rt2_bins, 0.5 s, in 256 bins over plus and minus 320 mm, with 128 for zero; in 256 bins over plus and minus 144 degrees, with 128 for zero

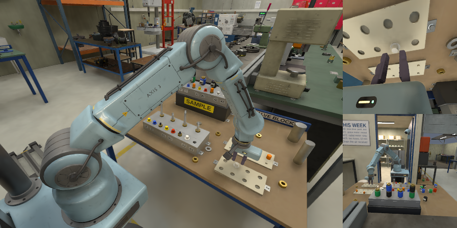R 518 -295 51, 0 0 -100, -1 100 0, 25. Base. Camera -3 -343 572, 67 50 -55, 60 -80 0

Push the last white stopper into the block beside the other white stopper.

0 128 127 119 128 128 128 255 128 128 128
